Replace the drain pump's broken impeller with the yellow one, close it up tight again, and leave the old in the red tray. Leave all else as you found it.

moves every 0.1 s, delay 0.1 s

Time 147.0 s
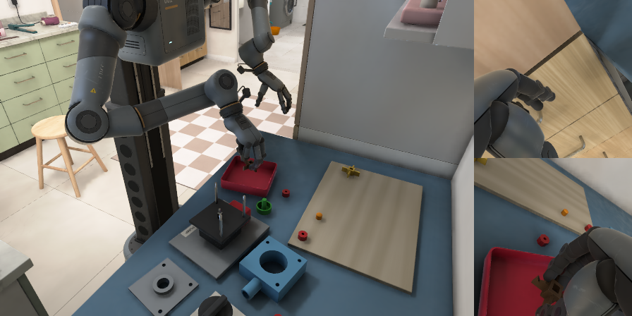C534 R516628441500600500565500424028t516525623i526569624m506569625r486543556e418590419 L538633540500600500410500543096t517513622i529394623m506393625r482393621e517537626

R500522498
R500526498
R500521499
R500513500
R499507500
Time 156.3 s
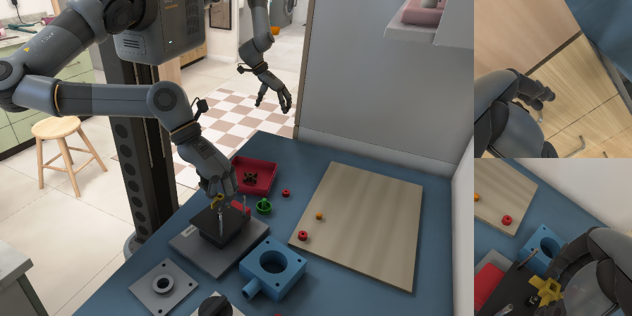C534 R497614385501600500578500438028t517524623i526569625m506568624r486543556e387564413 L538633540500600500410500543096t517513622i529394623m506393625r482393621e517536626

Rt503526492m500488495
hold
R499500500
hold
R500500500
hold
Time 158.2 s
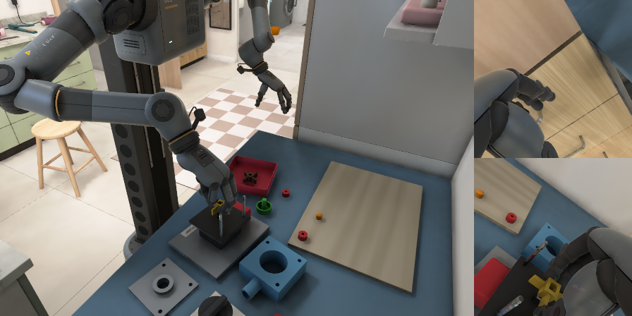C534 R497618385504600498580496440029t518523623i526569625m506568624r486543556e386567416 L538633540500600500410500543096t517513622i529394623m506393625r482393621e517537626

R500506500t502528491i499485495m500487495
R500508500t502532489i499483495m500486495
R500509500t503535487i499482494m500484494
R500510499t505537486i499481494m500483493
R500511499
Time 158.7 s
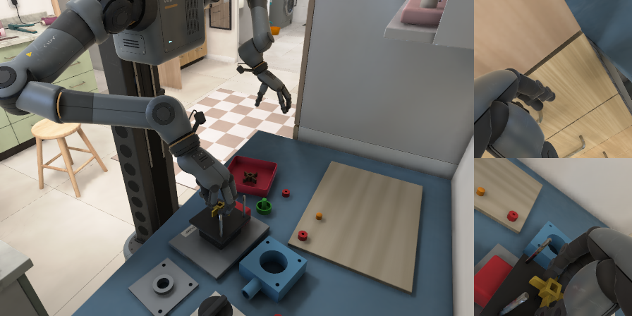C534 R497620385504600498580495440028t515523623i525568624m506568624r486543556e386568416 L538633541500600500410500543096t517513622i529394623m506393625r482393621e517537626

R500512499
R500512499
R500512499
R500514499
R501514499
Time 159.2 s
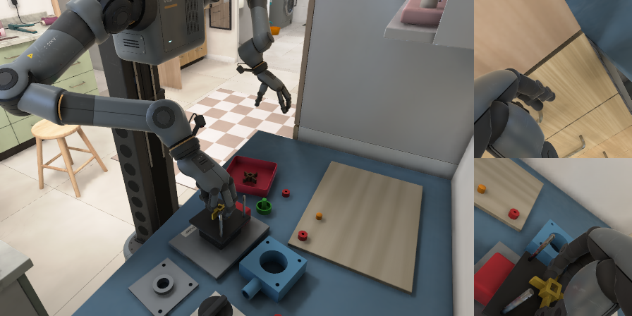C534 R497622385504600497580495440028t515523623i525568624m506567623r486543556e386569417 L538633541500600500410500543096t517513622i529394623m506393625r482393621e517537626

R500513499
R500512499
R500512499
R500513499
R500514499t507538485m500484494
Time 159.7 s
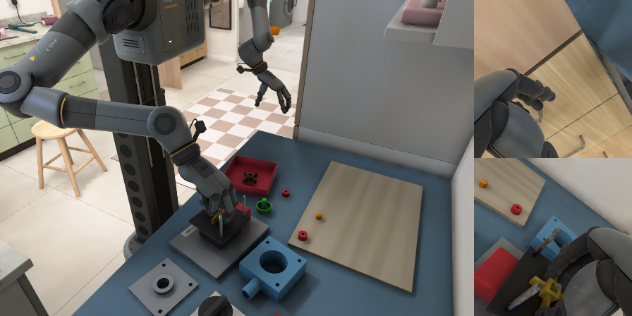C534 R497625385505600497580495440028t515523623i525567624m506567623r486543556e387571417 L538633541500600500410500543096t517513622i529394623m506393625r482393621e517537626

R500517499t505538486i499483495
R500519499
R500522499
R500524499
R502503496500500500500
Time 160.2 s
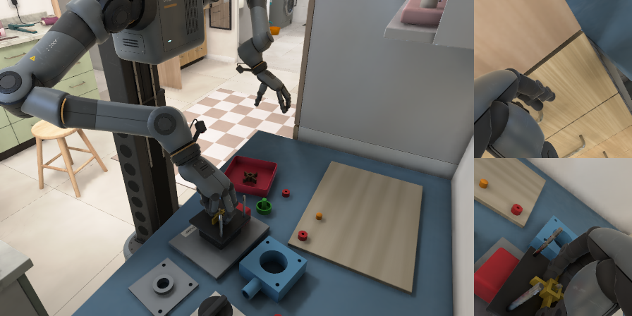C534 R497625385504600497580495440028t515523623i525567624m506567624r486543556e387571417 L537633541500600500410500543096t517513622i529394623m506393625r482393621e517537626

hold
hold
hold
hold
hold
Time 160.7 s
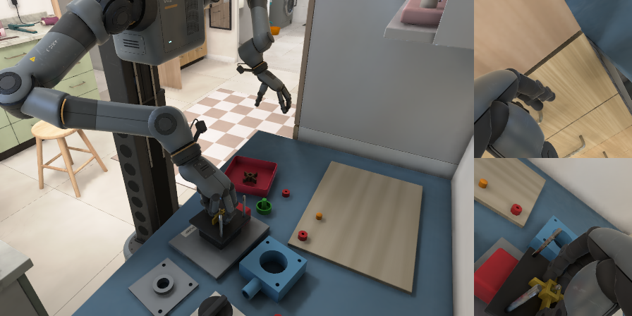C534 R497625385504600497580495440028t514522623i525566624m506566624r486543556e387571417 L538633541500600500410500543096t517513622i529394623m506393625r482393621e517537626

R502503498t503523494i499491497m500491496
Rt500502500i500499500m500499500
R502503498500500500500t500499500i500501500m500501500
Rt500499500i500502500m500502500
Rt501500500i500503500m500503500
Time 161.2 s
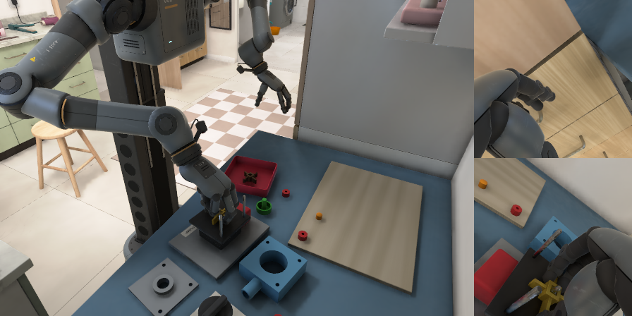C534 R497625385504600497580495440032t514518624i525566624m506567624r486543556e387571417 L538633541500600500410500543096t517513622i529394623m506393625r482393621e517536626

R499502498t501500500i500504500m500503500
R499498499t502496500i501510501m500508501r500499503
R500492499t502492500i501516501m500511501r500499505
R500481499t502494500i502516500r500499505
R500474500t501498500i501512499m500505500r500499505
